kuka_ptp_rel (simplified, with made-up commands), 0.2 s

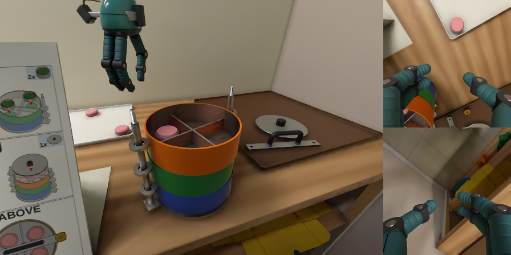R joints 82 77 -75 101 95 -81 -43, 461 -326 143, -1 -1 -100, 9 100 -1, 30, tips 0 -24 145, 12 23 146, -12 23 147. L joints 118 75 -116 106 -76 66 58, 460 303 181, 6 7 -100, 98 21 7, 48, tips 0 33 145, 12 -32 147, -12 -32 147. Torso joints 481. Base. Head 24 30. Camera 190 37 261, 79 36 -50, 41 -91 0

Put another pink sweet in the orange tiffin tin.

R: GRIP(29.8)
L: PTP_REL {A1 -1.90, A2 2.33, A3 -0.11, A4 -6.36, A5 1.26, A6 0.26, A7 1.33}
L: GRIP(47.9)
